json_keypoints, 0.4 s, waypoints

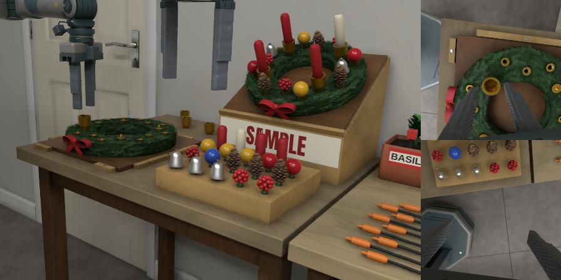R 456 -394 269, 0 0 -100, 0 -100 0, 128. L 498 175 123, 0 0 -100, 85 52 0, 46. Base. Camera 37 -976 358, 60 76 -26, 79 -61 4
{"right": {"points": [456.7, -393.9, 388.6, 456.5, -319.6, 268.7, 456.4, -467.6, 268.4]}, "left": {"points": [498.4, 175.9, 242.9, 526.2, 192.7, 122.8, 470.0, 158.2, 123.1]}, "base": [0.0, 0.0, 0.000]}

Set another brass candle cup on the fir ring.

{"right": {"points": [456.1, -390.7, 389.9, 455.9, -316.7, 269.8, 455.9, -464.7, 269.9]}, "left": {"points": [497.8, 178.5, 242.6, 525.7, 195.1, 122.5, 469.5, 160.6, 122.8]}, "base": [13.4, -15.3, -0.069]}
